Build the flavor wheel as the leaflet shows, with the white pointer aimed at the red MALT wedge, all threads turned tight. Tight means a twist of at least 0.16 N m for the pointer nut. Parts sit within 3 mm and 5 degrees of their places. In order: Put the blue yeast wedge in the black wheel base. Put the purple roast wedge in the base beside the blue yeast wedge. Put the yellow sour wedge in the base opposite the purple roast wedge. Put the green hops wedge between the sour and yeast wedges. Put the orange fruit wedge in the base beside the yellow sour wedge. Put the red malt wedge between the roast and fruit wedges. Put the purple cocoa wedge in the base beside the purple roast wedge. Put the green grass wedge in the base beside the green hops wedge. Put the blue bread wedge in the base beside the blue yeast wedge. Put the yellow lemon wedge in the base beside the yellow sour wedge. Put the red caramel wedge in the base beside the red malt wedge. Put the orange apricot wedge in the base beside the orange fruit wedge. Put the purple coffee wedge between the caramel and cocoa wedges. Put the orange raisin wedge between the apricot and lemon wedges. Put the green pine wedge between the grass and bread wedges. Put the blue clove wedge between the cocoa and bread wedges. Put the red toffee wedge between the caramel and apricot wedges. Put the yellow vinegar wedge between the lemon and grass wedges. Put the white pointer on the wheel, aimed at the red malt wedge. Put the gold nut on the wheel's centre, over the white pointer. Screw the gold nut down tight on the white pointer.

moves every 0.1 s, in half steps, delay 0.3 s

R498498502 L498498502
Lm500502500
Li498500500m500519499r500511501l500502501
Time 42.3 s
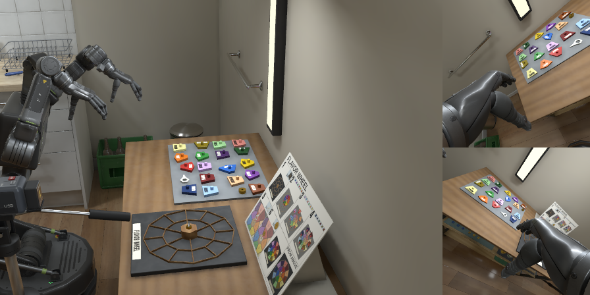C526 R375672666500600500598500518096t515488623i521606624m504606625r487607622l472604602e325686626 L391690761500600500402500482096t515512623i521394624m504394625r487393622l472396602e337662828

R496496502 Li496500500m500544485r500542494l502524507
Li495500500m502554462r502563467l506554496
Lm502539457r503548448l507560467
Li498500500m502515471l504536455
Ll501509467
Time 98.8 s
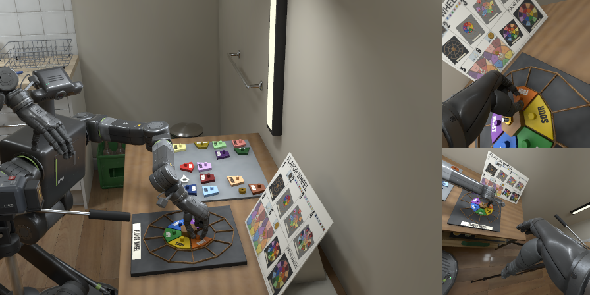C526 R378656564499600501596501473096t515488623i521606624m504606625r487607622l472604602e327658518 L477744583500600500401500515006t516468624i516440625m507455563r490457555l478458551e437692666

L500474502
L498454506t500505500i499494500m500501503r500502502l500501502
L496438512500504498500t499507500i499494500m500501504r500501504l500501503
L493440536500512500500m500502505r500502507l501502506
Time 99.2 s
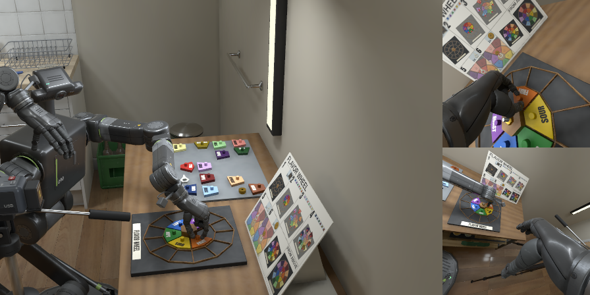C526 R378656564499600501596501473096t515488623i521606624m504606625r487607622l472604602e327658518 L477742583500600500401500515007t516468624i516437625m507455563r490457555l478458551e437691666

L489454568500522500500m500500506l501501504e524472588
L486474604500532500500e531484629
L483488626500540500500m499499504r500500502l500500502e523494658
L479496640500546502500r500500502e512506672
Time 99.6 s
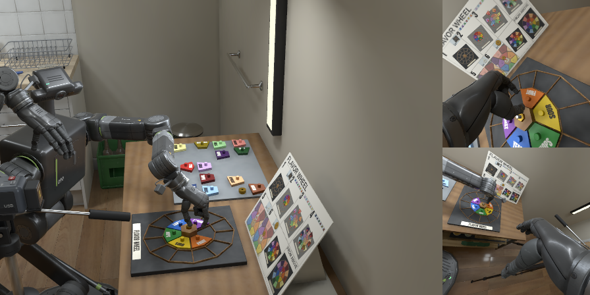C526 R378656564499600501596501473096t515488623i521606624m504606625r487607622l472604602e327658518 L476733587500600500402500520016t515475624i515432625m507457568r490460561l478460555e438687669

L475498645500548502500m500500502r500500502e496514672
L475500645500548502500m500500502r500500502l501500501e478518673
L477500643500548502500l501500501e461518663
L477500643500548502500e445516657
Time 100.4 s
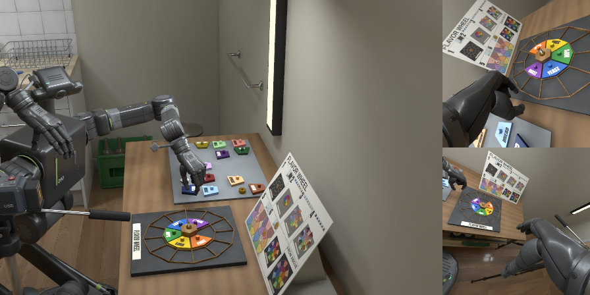C526 R378656564499600501596501473096t515488623i521606624m504606625r487607622l472604602e327658517 L468731639501600500430501571017t515475624i515431625m506456574r490460566l479461559e436688730

L477498641500548500500
L479498640500548500500
L479500642500548502500
L479500642500548502500
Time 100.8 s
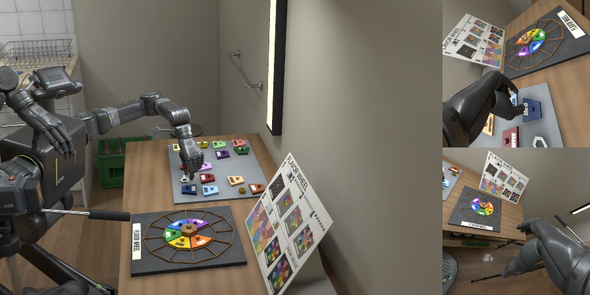C526 R378656564499600501596501473096t515488623i521606624m504606625r487607622l472604602e327658517 L464731667500600500456500590017t515475624i515431625m506456574r490460566l478461560e420693754

L479502642500548502500
L481510632500546502500
L484524614500540502500
L488534582502528502500
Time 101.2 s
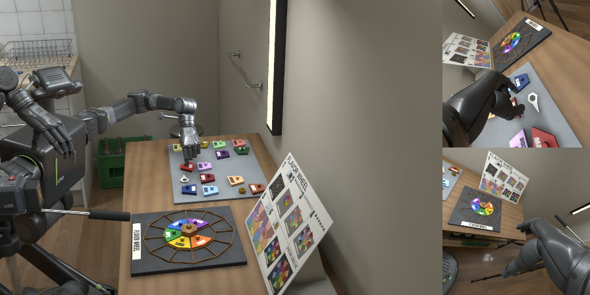C526 R378656564499600501596501473096t515488623i521606624m504606625r487607622l472604602e327658517 L460731698501600499490501599017t515475624i515431625m506456574r490460566l478461560e401695769

L493534546502516502500
L496524518
hold
hold
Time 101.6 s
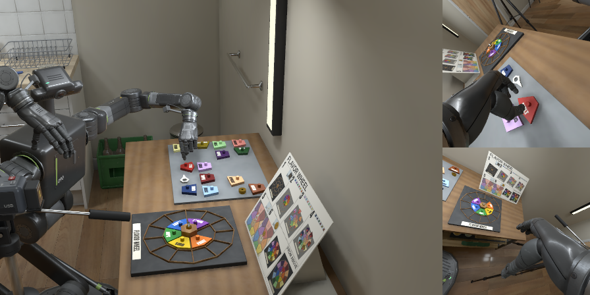C526 R378656564499600501596501473096t515488623i521606624m504606625r487607622l472604602e327658517 L457736714500600499509501600017t515475624i515431625m506456574r490460566l478461560e396696772

L500498500
hold
L500500500t500498500i500502500
L500508498500502500500t500496499i500504499
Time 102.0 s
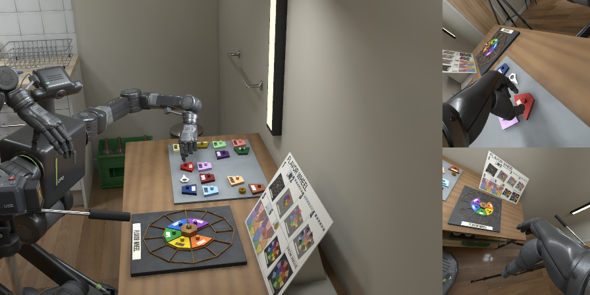C526 R378656564499600501596501473096t515488623i521606624m504606625r487607622l472604602e327658517 L457738716500600500511500599017t515475624i515431625m506456574r490460566l478461560e395696773

L502518498t500498500i500502500
L502526498t500496500i500504500
L500528498
L500524498t499497500i500505500
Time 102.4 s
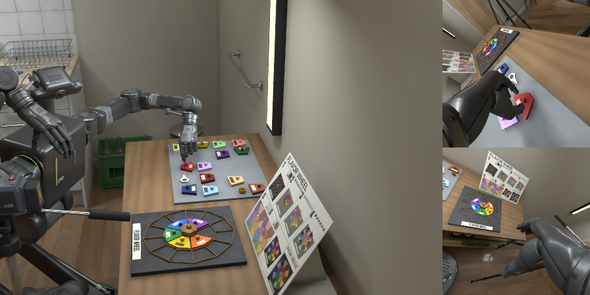C526 R378656564499600501596501473096t515488623i521606624m504606625r487607622l472604602e327658517 L457740716500600500512500599013t515473624i515434625m506456574r490460566l478461560e395696772

L500518500t499497500i500505500
Lt500497500i501505500
Lt500497500i500505500
Lt500497500i500505500
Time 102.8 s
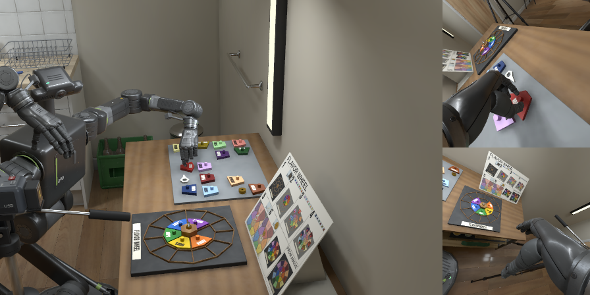C526 R378656564499600501596501473096t515488623i521606624m504606625r487607622l472604602e327658517 L458744715500600500512500599008t515469624i515438625m506456574r490460566l478461560e395697772

Lt500499500i500501500
Lt501497499i501504498
Lt501492498i502508497m500500497r500500498l500500498
Lt501489497i502511496r500500497l501500497
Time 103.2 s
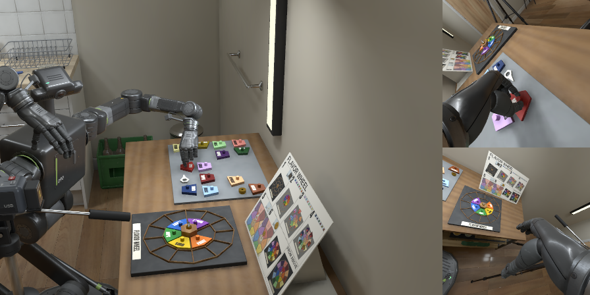C526 R378656564499600501596501473096t515488623i521606624m504606625r487607622l472604602e327658517 L458745716500600500512500599003t515467624i516442626m506456574r490460566l478461560e395697772

Lm500500497r500500497
L500498498t501489497m500500497r500500497l501499498
L500500494m500500497r500500497l501500498
Lm500500497r500500497l500500498
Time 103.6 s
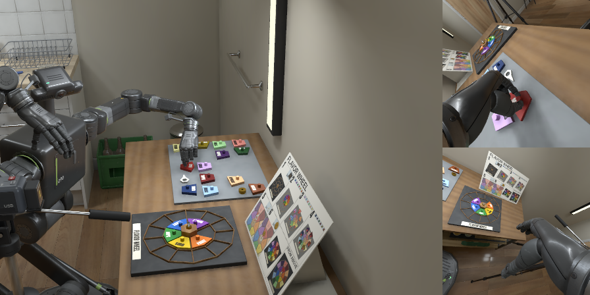C526 R378656564499600501596501473096t515488623i521606624m504606625r487607622l472604602e327658517 L458745716500600500512500599002t515466624i517443625m506456571r490460564l479460557e395697772

hold
Lm500500497r500499497l500500498
hold
Lm500500497r500499498l500499498
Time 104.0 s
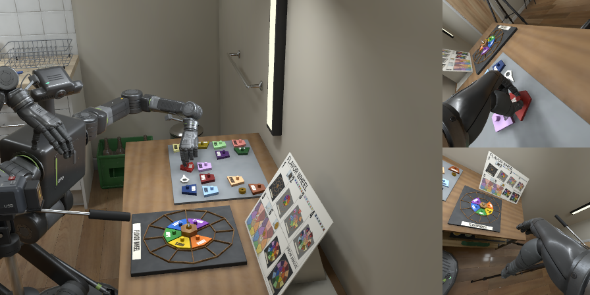C526 R378656564499600501596501473096t515488623i521606624m504606625r487607622l472604602e327658517 L458745715500600500512500599002t515466624i516443625m506456568r490460560l479460554e396697772

L500490500
L500474500m500499498r500499498l500499498
L502452490
L503434474e518486494
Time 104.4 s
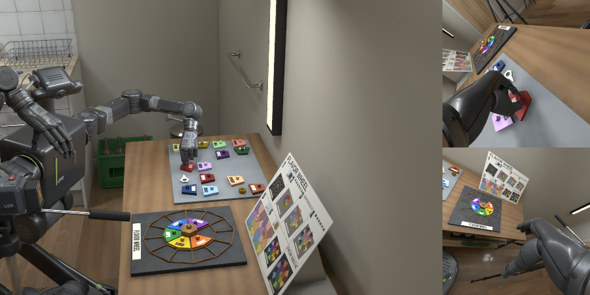C526 R378656564499600501596501473096t515488623i521606624m504606625r487607622l472604602e327658517 L458745715500600500512500599002t515466624i516443625m506456565r490459558l478459552e396697772

L509428444502498500500r499498499l500499500
L518432410502496500500
L523452383500496500500
L527474369500496500500
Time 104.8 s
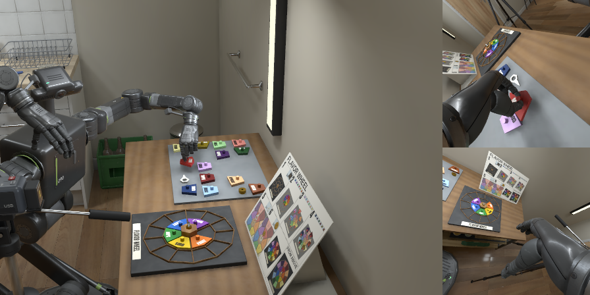C526 R378656564499600501596501473096t515488623i521606624m504606625r487607622l472604602e327658517 L458736712500600500512500599002t515466624i516443625m506455563r490458556l478459551e397696772

L527492369500494500500
L527498367500494500500e577492434
L527498367498494498500e574490428
L525498365498494498500e572488420
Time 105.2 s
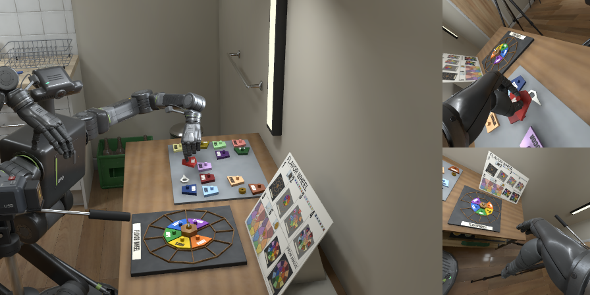C526 R378656564499600501596501473096t515488623i521606624m504606625r487607622l472604602e327658517 L463728690500600501509499600002t515466624i516443625m506455563r489457556l478458551e410694764

L525500367500494498500
L527498367500494498500
L527498369500494498500
L525498371498494498500e552490395
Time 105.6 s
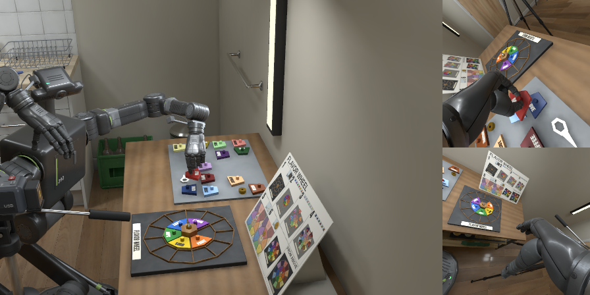C526 R378656564499600501596501473096t515488623i521606624m504606625r487607622l472604602e327658517 L468728663499600501505500600002t515466624i516443625m506455563r489457556l478458551e425693750

L525498369498494498500e544486391
L527498371498494498500e537488383
L527498369e529492375
L527500371500494498500e519494372
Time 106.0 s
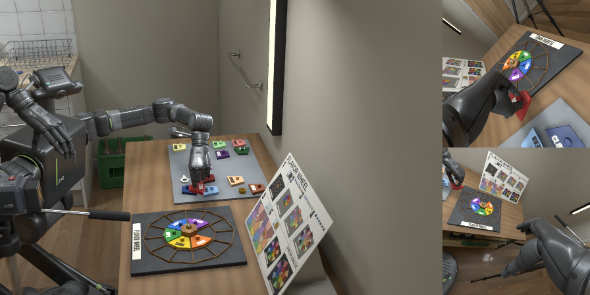C526 R378656564499600501596501473096t515488623i521606624m504606625r487607622l472604602e327658517 L473728637500600501501499600002t515466624i516443625m506455563r489457556l478458551e437691730

L525500373500494498500t502489497e509494368
L523500381500494498500e499496370
L520508408498496498500e494502394
L515522440
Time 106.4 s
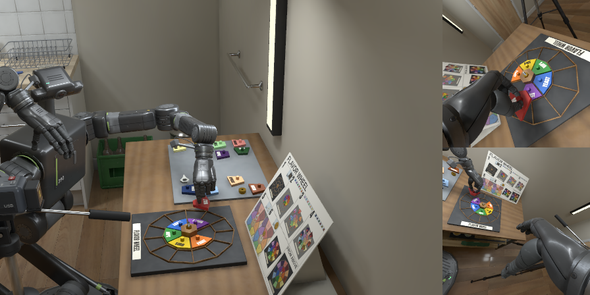C526 R378656564499600501596501473096t515488623i521606624m504606625r487607622l472604602e327658517 L478728611499600501498499600002t515466624i516443625m506455563r489457556l478458551e442689705

L509532474
L504532492
L500520500
L500508502
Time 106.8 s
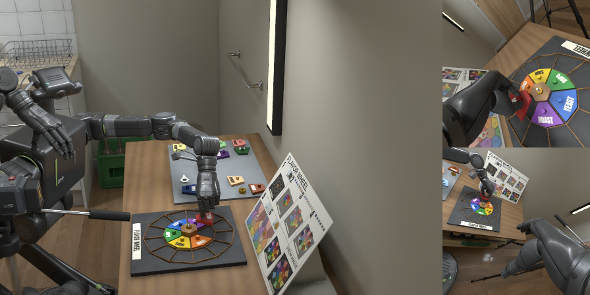C526 R378656563499600501596501473096t515488623i521606624m504606625r487607622l472604602e327658517 L481731594500600501496499600002t515466624i516443625m506455563r489457556l478458551e442689684

hold
hold
hold
hold
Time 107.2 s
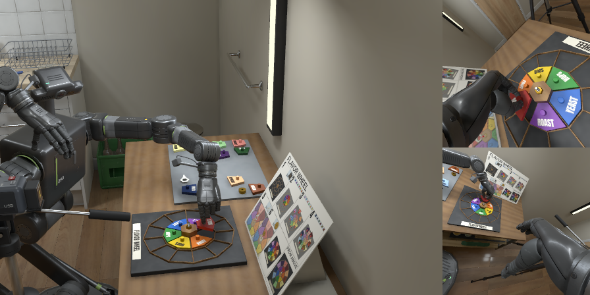C526 R378656564499600501596501473096t515488623i521606624m504606625r487607622l472604602e327658517 L482735594500600500495500600002t515466624i516443625m506455563r489457556l478458551e442692683

hold
L498498504
L498496506
hold
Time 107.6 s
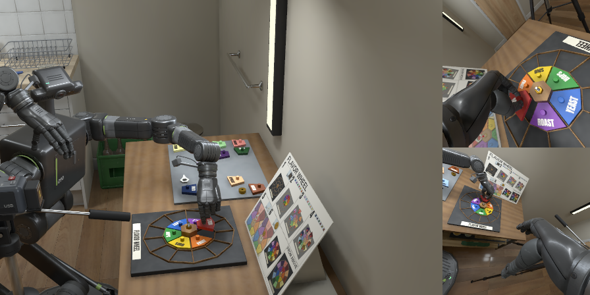C526 R378656564499600501596501473096t515488623i521606624m504606625r487607622l472604602e327658517 L482735594500600500495500600002t515466624i516443625m506455563r489457556l478458551e442692683

L498496504
hold
hold
L498512504502500496500
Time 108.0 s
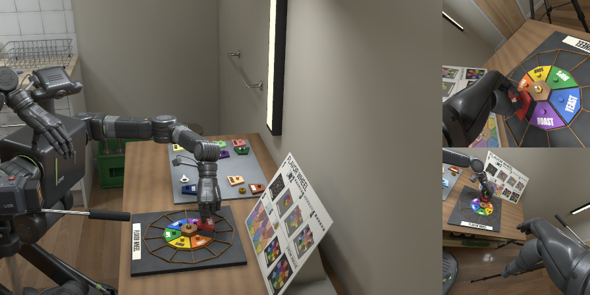C526 R378656564499600501596501473096t515488623i521606624m504606625r487607622l472604602e327658517 L482735594500600500495500600002t515466624i516443625m506455563r489457556l478458551e442692683

L498526506502502490500
L496536506502502486500
L494532504502502486500
L490522502
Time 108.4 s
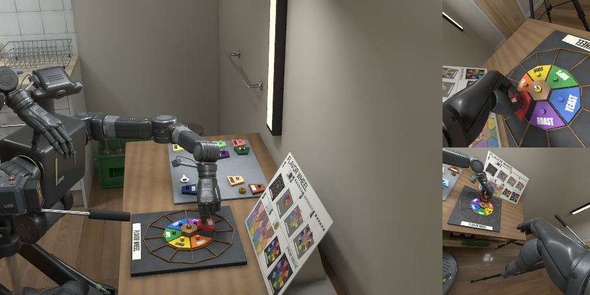C526 R378656564499600501596501473096t515488623i521606624m504606625r487607622l472604602e327658517 L482736594502600501496499600002t515466624i516443625m506455563r489457556l478458551e442692684

L490510500500500498500t502491497i501507498
L496508500498500510500t500497499i500502499
L504508502496500518500t500501500i500499500
L502508502496500516500t500502500
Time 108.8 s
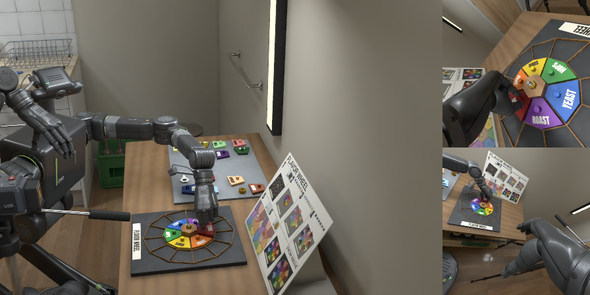C526 R378656564499600501596501473096t515488623i521606624m504606625r487607622l472604602e327658517 L481742595509600502497498600002t515466624i516443625m506455563r489457556l478458551e442694686

L500502502498500508500t501502500i500499500
Lt501502500i500498500
Lt500502500i499497500
Lt500501500i500497500
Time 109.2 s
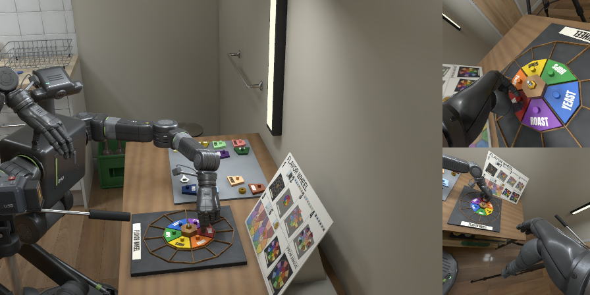C526 R378656564499600501596501473096t515488623i521606624m504606625r487607622l472604602e327658517 L481744595500600500496500600005t515468624i516442625m506455563r489457556l478458551e442697684

L500490502i500496500
L500474502
L500454512498496500500t500505500i499493500m500501503r500502502l500501502e502470514
L499438530498488500500t500506500i499494500r500501504l500501503
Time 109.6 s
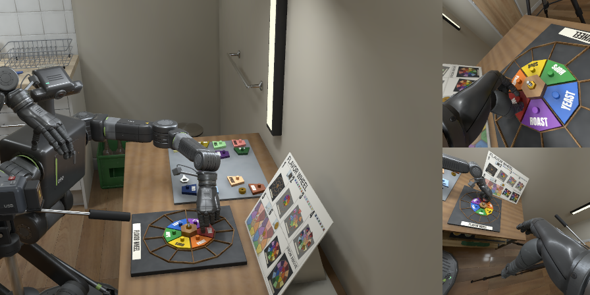C526 R378656564499600501596501473096t515488623i521606624m504606625r487607622l472604602e327658517 L481744595500600500497500600007t515469624i516440625m506455563r489457556l478458551e442697684

L499438560500476498500m500501507r501503504l501502505
L496454594500460498500m500500505r500501506l501501503
L495474622500448500500m500499504r500500504l501502503
L495488638500442502500m500500502r500500504l501501503e481462640
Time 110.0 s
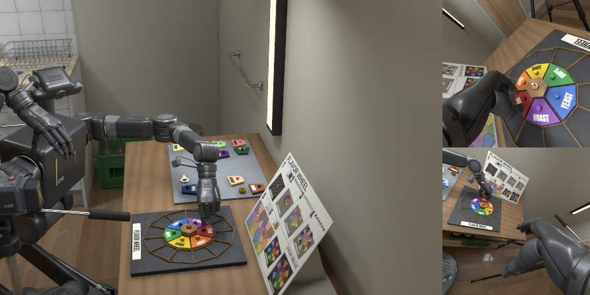C526 R378656564499600501596501473096t515488623i521606624m504606625r487607622l472604602e327658517 L481735598500600500491500600015t515474624i516432625m506456566r490458559l478459553e442693687

L495496640500440502500m500500502
L493498636500440500500m500500502r500500502l500500502
L493498638500438500500m500500502
L493496638500438502500m500500502r500500501
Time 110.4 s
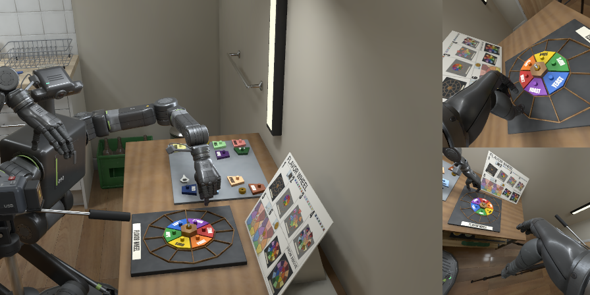C526 R378656564499600501596501473096t515488623i521606624m504606625r487607622l472604602e327658517 L481731621500600500458500591017t515475624i515431625m506456571r490460564l479461558e441685712

L495498640500438502500e446492595
L495500638500440502500m500500501
L495498638502440500500
L495498636502440502500
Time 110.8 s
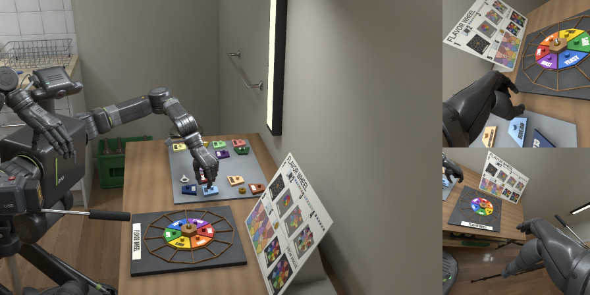C526 R378656564499600501596501473096t515488623i521606624m504606625r487607622l472604602e327658517 L480731648500600499425501566017t515475624i515431625m506456574r490460566l478461559e433682736

L495498636502440502500
L495498638502440502500e439512561
L497500640502438500500e439510555
L497500638502438500500
